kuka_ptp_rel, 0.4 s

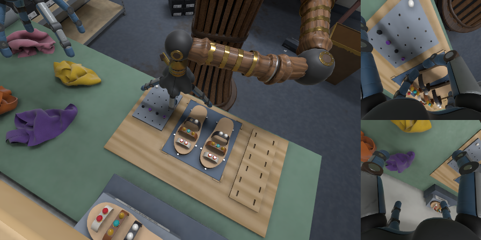R joints 93 92 -68 109 95 -95 -43, 555 -608 350, 28 1 -96, 47 87 14, 195, tips 0 -110 179, 109 0 179, 0 109 179, -109 0 179. L joints 1 78 -84 94 78 -97 84, 553 -205 107, 0 1 -100, -99 13 0, 21, tips 0 20 163, 146 0 158, 0 -20 162, -145 0 158. Torso joints 265. Camera 945 -174 743, -42 0 -91, -13 99 6

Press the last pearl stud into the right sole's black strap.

R: PTP_REL {A1 -0.06, A2 0.11, A3 0.08, A4 -0.06, A5 0.09, A6 -0.06, A7 0.04}
L: PTP_REL {A1 -8.48, A2 0.17, A3 0.19, A4 -1.46, A5 0.01, A6 0.11, A7 7.01}
L: GRIP(21.3)
SET_torso({t1 -1.2})
